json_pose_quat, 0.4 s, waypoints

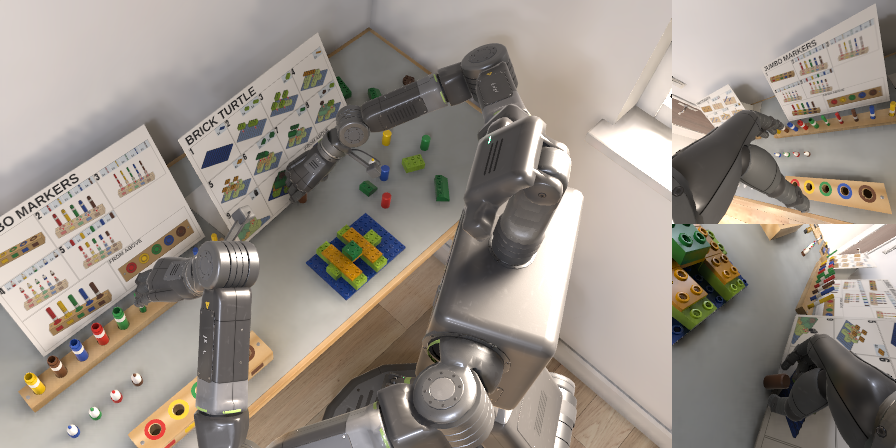R 425 -326 32, 26 -13 -96, 45 89 0, 25, tips 15 19 124, 15 75 126, 6 44 74, -10 40 66, -22 39 60. L 470 135 336, 0 0 -100, -100 0 0, 96, tips 15 12 123, 21 -106 124, 4 -106 125, -13 -107 122, -28 -104 102. Base. Camera 92 596 1455, 14 -51 -85, -95 -32 4
{"right": {"position": [0.425, -0.326, 0.032], "rotation": [0.145, 0.229, 0.962, -0.034], "gripper": 0.025, "thumb": [0.015, 0.019, 0.124], "index": [0.015, 0.075, 0.126], "middle": [0.006, 0.044, 0.074], "ring": [-0.010, 0.040, 0.066], "little": [-0.022, 0.039, 0.060]}, "left": {"position": [0.470, 0.135, 0.336], "rotation": [0.001, 0.707, -0.707, -0.001], "gripper": 0.096, "thumb": [0.015, 0.012, 0.123], "index": [0.021, -0.106, 0.124], "middle": [0.004, -0.106, 0.125], "ring": [-0.013, -0.107, 0.122], "little": [-0.028, -0.104, 0.102]}, "base": [0.000, 0.000, 0.000]}

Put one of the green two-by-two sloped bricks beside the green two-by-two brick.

{"right": {"gripper": 0.012, "thumb": [0.015, 0.027, 0.124], "index": [0.015, 0.064, 0.126]}}
